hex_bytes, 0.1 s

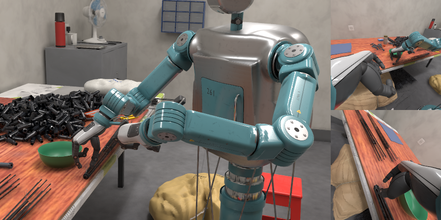R -235 502 1153, 0 100 -1, -91 0 -41, 13, tips 15 27 125, 15 66 125, 6 44 74. L -53 360 945, 15 71 69, 97 3 -24, 24, tips 16 -20 107, 16 -75 108, 6 -43 74. Camera 553, 1 26 97, 100 -4 0

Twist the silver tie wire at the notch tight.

80080080080A8069C1DE8800800800800800800800800800800800800800800800BDA800800800800800800800800800
